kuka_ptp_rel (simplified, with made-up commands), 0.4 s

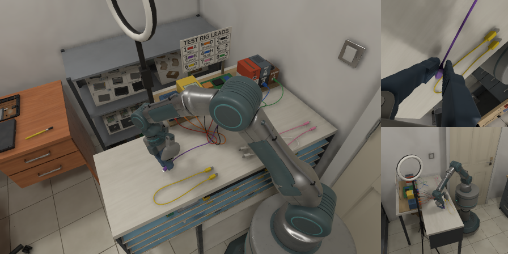R joints -33 35 91 4 73 -86, 453 296 53, -30 -13 -95, -84 -45 32, 12. Torso joints 90. Base. Camera -101 427 873, 63 -27 -73, -45 -89 -6

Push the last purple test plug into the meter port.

PTP_REL {A1 0.17, A2 0.04, A3 -0.03, A4 -0.05, A5 0.00, A6 -0.15}
GRIP(0.0)
